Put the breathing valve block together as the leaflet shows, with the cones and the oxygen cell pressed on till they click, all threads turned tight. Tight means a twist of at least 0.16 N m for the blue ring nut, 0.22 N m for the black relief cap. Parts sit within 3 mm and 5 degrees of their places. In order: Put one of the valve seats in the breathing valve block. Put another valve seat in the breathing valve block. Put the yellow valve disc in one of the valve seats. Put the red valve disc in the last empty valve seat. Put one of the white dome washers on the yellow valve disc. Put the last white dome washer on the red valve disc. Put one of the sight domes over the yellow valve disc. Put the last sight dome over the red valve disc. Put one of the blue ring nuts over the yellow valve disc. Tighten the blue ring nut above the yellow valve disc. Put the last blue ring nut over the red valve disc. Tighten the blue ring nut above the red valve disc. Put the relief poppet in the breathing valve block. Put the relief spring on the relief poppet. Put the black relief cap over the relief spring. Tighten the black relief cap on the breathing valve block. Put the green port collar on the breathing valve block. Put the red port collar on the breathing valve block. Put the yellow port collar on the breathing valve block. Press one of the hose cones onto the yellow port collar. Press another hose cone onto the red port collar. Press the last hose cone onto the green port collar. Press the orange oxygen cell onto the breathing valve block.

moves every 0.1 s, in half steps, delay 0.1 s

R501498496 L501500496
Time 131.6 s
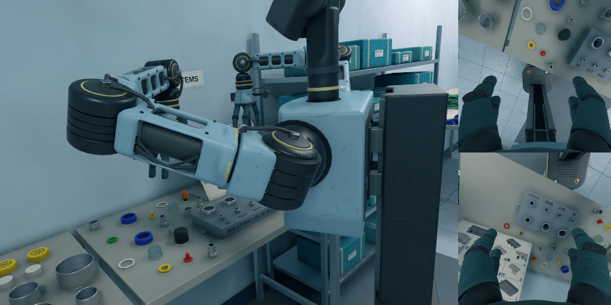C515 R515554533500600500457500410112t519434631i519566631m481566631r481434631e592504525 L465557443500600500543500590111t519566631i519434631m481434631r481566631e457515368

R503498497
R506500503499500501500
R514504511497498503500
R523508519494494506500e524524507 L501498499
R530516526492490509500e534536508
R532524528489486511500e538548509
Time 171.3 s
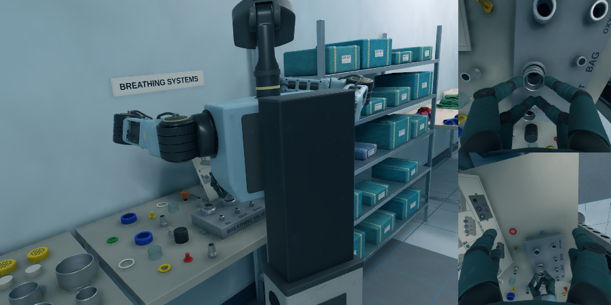C515 R545575566500600500551500414112t519434631i519566631m481566631r481434631e616532540 L491612524500600500576500435028t519521630i519476630m481495630r481507630e426539486

L499522499
L499514499
hold
hold
hold
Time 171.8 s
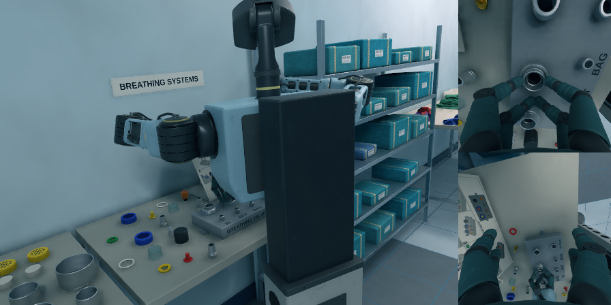C515 R545575566500600500551500414112t519434631i519566631m481566631r481434631e616532540 L491616524500600500576500435028t519521631i519476630m481495630r481507630e427541487

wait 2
L500500497t500496499i500506499m500506498r500494498
Lt500499500i500499500m500501500r500501500
Lt500502500i500498500m500498500r500502500
Lt500504500i500496500m500496500r500504500
Lt500511500i500490500m500484500r500515500
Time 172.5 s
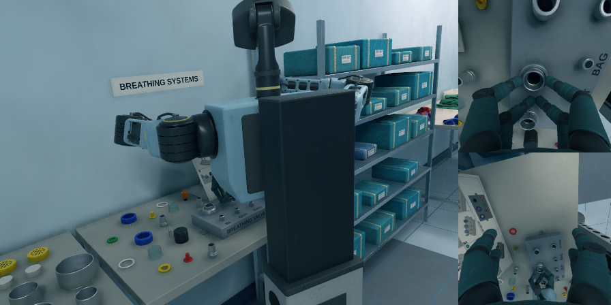C515 R545575566500600500551500414112t519434631i519566631m481566631r481434631e616532540 L491616524500600500576500435033t519523631i519474631m481493631r481509631e427541487

Lm500479500r500519500
Lt500504500i500496500
Lt500498500i500503500m500489500r500510500
L497490497i500505500
L497472497
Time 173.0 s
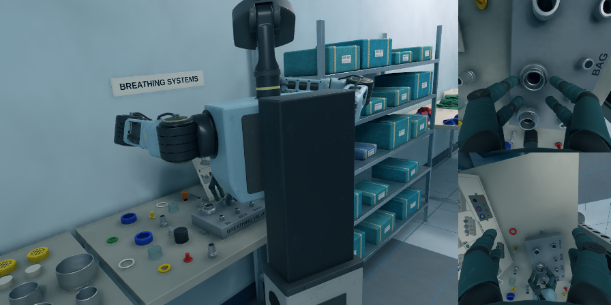C515 R545575566500600500551500414112t519434631i519566631m481566631r481434631e616532540 L491616524500600500576500435043t519529631i519469631m481473631r481527631e426540487

L476456499500494500500t500495500i500510500m500504500r500495500
L441446501500482500500i500505500r500495500
L402456503500470500500t500495500i500505500
L376472505500458500500t500495500i500505500m500504500r500495500
L363492506500452500500t500499500i500501500m500501500r500499500
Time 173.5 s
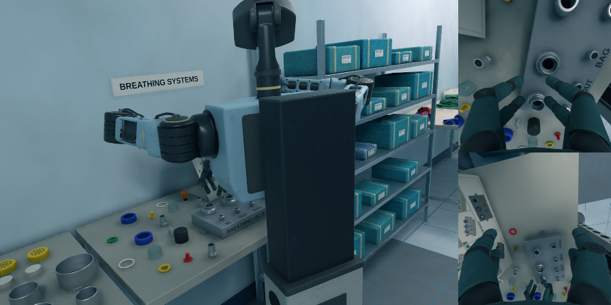C515 R545575566500600500551500414112t519434631i519566631m481566631r481434631e616532540 L478607525500600500584500446030t519523631i519477631m481477631r481523631e418536478

L359504508500446500500t500496499i500507498m500506498r500493498
L360512506501442501500t500498500i500502500m500502500r500499500
L360518506501440501500t500497499i500505499m500504499r500496499e464504431
L360520506501440501500t500495499i500508498m500507498r500492498e474502444
L360522506499444501500t500499500i500501500m500501500r500499500e478508451
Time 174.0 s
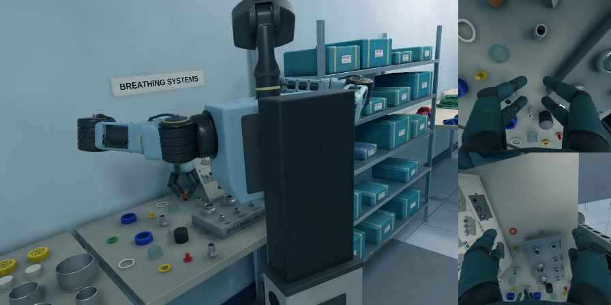C515 R545575566500600500551500414112t519434631i519566631m481566631r481434631e616532540 L448609527501600501599499484020t519519630i519483630m481482630r481518630e408537463

L363524506499448501500t500497500i500505499m500505499r500495499e484512459
L364530505499452501500t500503501i500495502m500496502r500505502e488516469
L381532505501462501500e494514480
L412530504501474501500
L448524502501486501500
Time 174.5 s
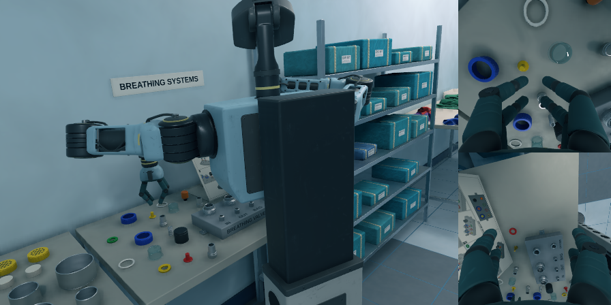C515 R545575566500600500551500414112t519434631i519566631m481566631r481434631e616532540 L422615529501600500599499517022t519520631i519481631m481481631r481519631e406540456

hold
L493506499
hold
hold
hold
L503510497
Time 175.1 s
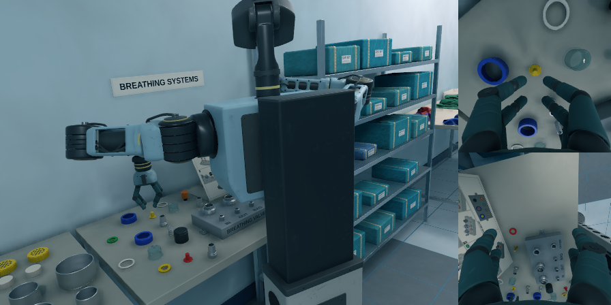C515 R545575566500600500551500414112t519434631i519566631m481566631r481434631e616532540 L419617529501600501598499519023t519520631i519480631m481480631r481520631e406541456

L504522496
L504536496
L503546497
L503546497
L501538499
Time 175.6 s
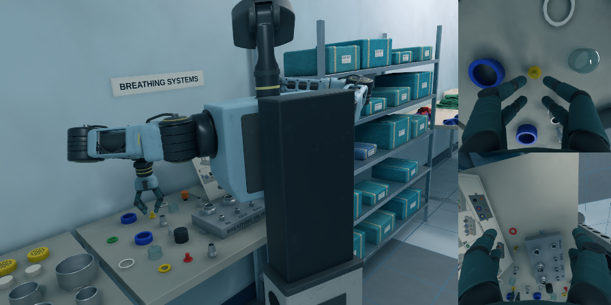C515 R545575566500600500551500414112t519434631i519566631m481566631r481434631e616532540 L419624529501600501598499519023t519520631i519480631m481480631r481520631e406544457

L501524499
hold
hold
Lt500496500i500505500m500505500r500495500
hold
L500500497t500496500i500505500m500505500r500495500
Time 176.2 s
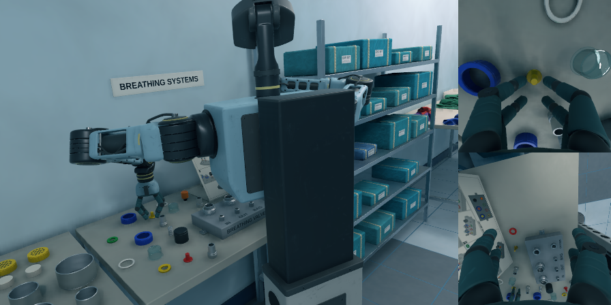C515 R545575566500600500551500414112t519434631i519566631m481566631r481434631e616532540 L419628529501600501598499519020t519519631i519482631m481482631r481518631e407545458

Lt500496500i500506500m500505500r500495500
Lt500496500i500505500m500505500r500495500
Lt500496500i500505500m500505500r500495500
Lt500496500i500506500m500505500r500495500
Lt500501500i500501500m500505500r500495500
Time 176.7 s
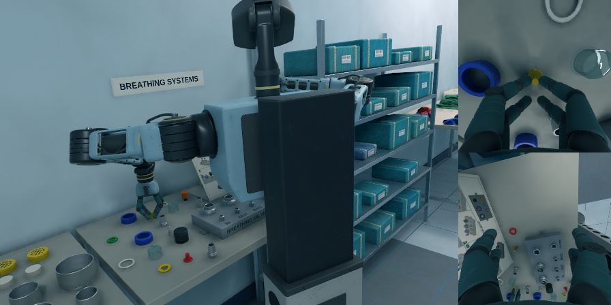C515 R545575566500600500551500414112t519434631i519566631m481566631r481434631e616532540 L419628529501600501598499519009t519514631i519488632m481488631r481512631e407545457

Li500500499m500505500r500495500
Lm500505500r500495500
Lt500495498i500507497m500503498r500496498
Lt500493498i500510497m500505497r500495497
hold
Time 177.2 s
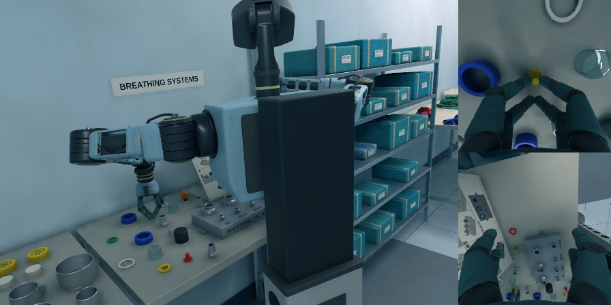C515 R545575566500600500551500414112t519434631i519566631m481566631r481434631e616532540 L419628529501600501598499519010t519514631i519488631m481493631r481507632e407545457

Lt500495499
hold
hold
L506482497
L514466494500504500500
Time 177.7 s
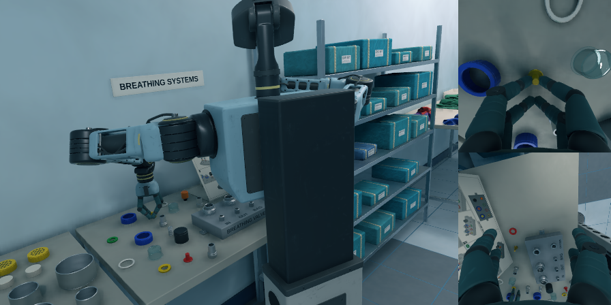C515 R545575566500600500551500414112t519434631i519566631m481566631r481434631e616532540 L419628529500600501598499519007t519513631i519489632m481494630r481506630e407545457

L544452481500514500500
L577450469500526500500
L604452459500540500500
L617454454500548500500e499480499
L620458454500556500500e500482506
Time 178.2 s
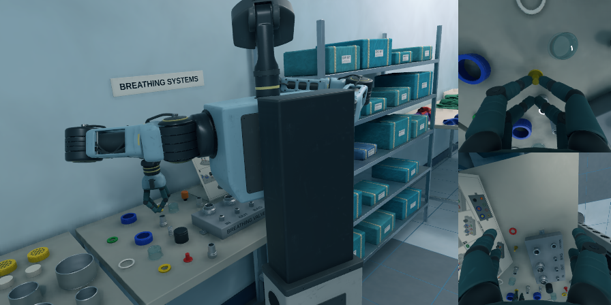C515 R545575566500600500551500414112t519434631i519566631m481566631r481434631e616531540 L432619524500600501600500503007t519513631i519489632m481494630r481506630e405541454

L621460453500558500500e507482518
L621464453497560500500e509486528
L621464453499558499500e512484534
L621464453499554499500
L618464453499548499500
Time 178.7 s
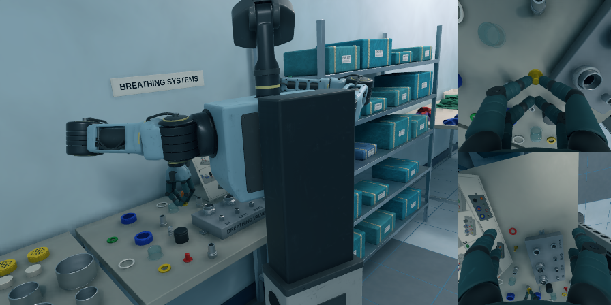C515 R545575566500600500551500414112t519434631i519566631m481566631r481434631e616532540 L456611514500600501593501463007t519513631i519489632m481494630r481506630e407537459

L597470460499536499500
L570480471499522499500
L538490484499512499500
L517494491
hold
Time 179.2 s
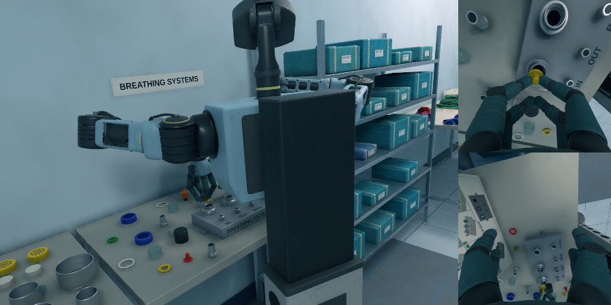C515 R545575566500600500551500414112t519434631i519566631m481566631r481434631e616532540 L473606508500600501583500445007t519513631i519489632m481494630r481506630e410536466

hold
hold
L501508499
L500518500
L500524500
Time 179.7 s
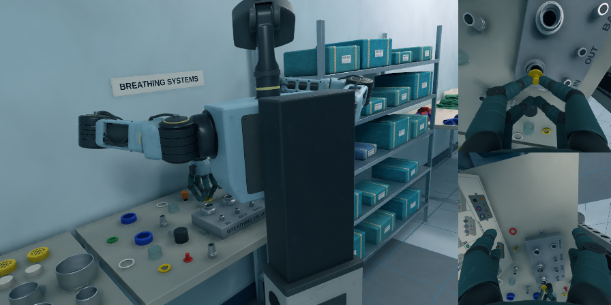C515 R545575566500600500551500414112t519434631i519566631m481566631r481434631e616532540 L473607508500600500583500444007t519513631i519489632m481494630r481506630e410536466

L500526500
L501526499
L500524497
L500520497
L500514497
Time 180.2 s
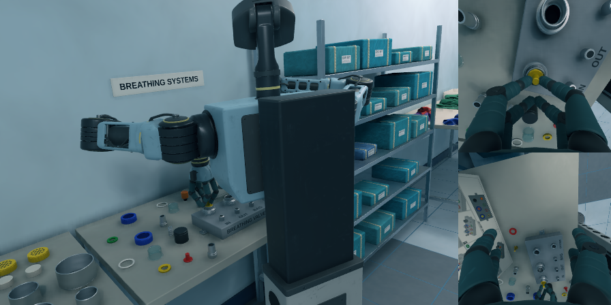C515 R545575566500600500551500414112t519434631i519566631m481566631r481434631e616532540 L473612508500600500583500444007t519513631i519489632m481494630r481506630e411539467

L500508497
hold
hold
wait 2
Lt500498499i500504498m500502499r500498499
Lt500499500i500499500m500501500r500501500
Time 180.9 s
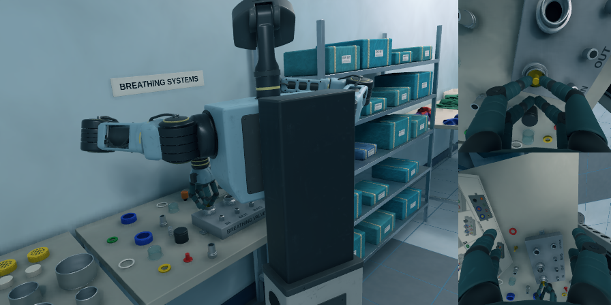C515 R545575566500600500551500414112t519434631i519566631m481566631r481434631e616532540 L473613508500600500583500444007t519513631i519490632m481494630r481506630e411539467

Lt500502500i500498500m500498500r500502500
Lt500504500i500496500m500496500r500504500
Lt500506500i500493500m500491500r500508500
Lt500507500i500492500r500508500
Li500491500m500493500
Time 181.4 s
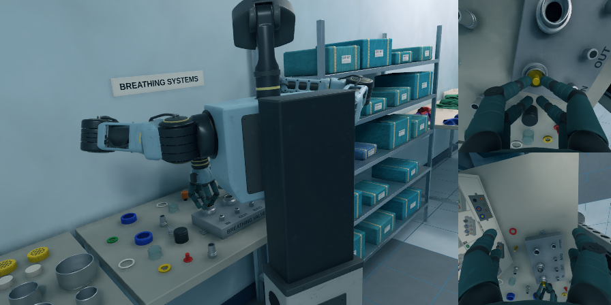C515 R545575566500600500551500414112t519434631i519566631m481566631r481434631e616532540 L473613508500600500583500444017t519518631i519485631m481487631r481513631e411539467

Lt499500500i500496500
L500490497t500497500i500501500
L500472497i500502500
L479454496500496500500t500501500i500499500m500496500r500504500
L442440491500492500500t500502500
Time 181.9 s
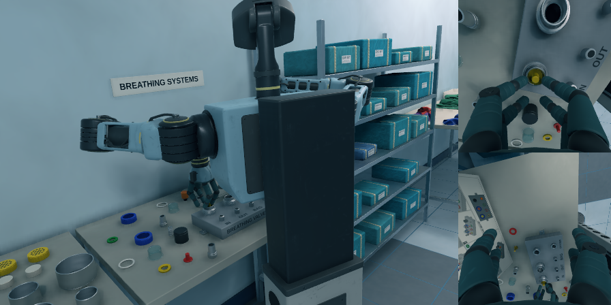C515 R545575566500600500551500414112t519434631i519566631m481566631r481434631e616532540 L472610508500600500583500444019t518518631i519482631m481483631r481517631e410538466

L405438486500488500500
L381446482500484500500e464482387
L370458477500482500500e471488380
L367470471500480500500
L369480460499478501500
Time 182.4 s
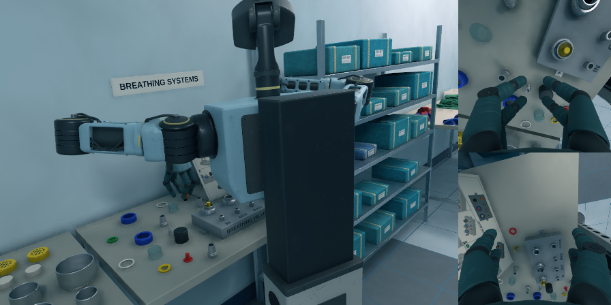C515 R545575566500600500551500414112t519434631i519566631m481566631r481434631e616532540 L449599505501600501589499454023t518520631i519480631m481479631r481520631e403535443

L376492444499478501500
L384506427499476501500
L397520408500476503500
L412534395499476501500
L426544387499478501500
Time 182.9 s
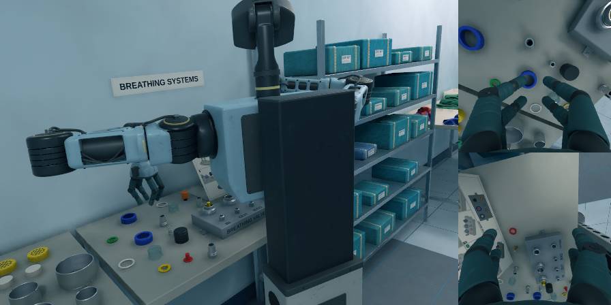C515 R545575566500600500551500414112t519434631i519566631m481566631r481434631e616532540 L426601490501600501595499469023t518520631i519480631m481479631r481520631e405540415

L435550384499480501500
L440556384499482501500e566524383
L452554398497486503500e561518406
L466546423497490503500e546512438
L479532452
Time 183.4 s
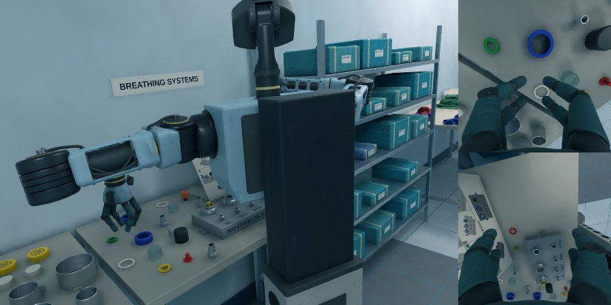C515 R545575566500600500551500414112t519434631i519566631m481566631r481434631e616532540 L413611468501600501598499481023t518520631i519480631m481479631r481520631e417545392

L491518478499498501500
hold
hold
hold
B499499500
B495494500
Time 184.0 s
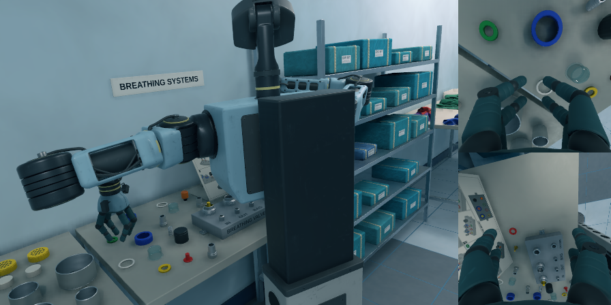C515 R545575566500600500551500414112t519434631i519566631m481566631r481434631e616532540 L412614466500600500598500482023t518520631i519480631m481479631r481520631e419545390

B487485499
B477474498
B468464497
B461457497
B458453497
